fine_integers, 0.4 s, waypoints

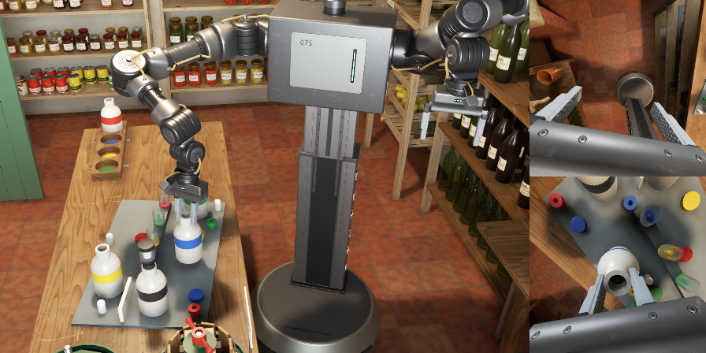R 492 -323 174, 15 -3 -99, -16 -99 0, 37. L 433 343 503, 0 0 -100, 0 -100 0, 110. Base. Camera 1708 202 1187, -81 -20 -55, -24 97 1
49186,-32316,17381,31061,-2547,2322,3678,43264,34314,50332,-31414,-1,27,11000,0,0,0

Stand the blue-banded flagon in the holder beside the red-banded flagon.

38214,-42562,25554,30790,-4297,2328,2453,42976,34346,50380,-31418,-2,-10,11000,0,0,2
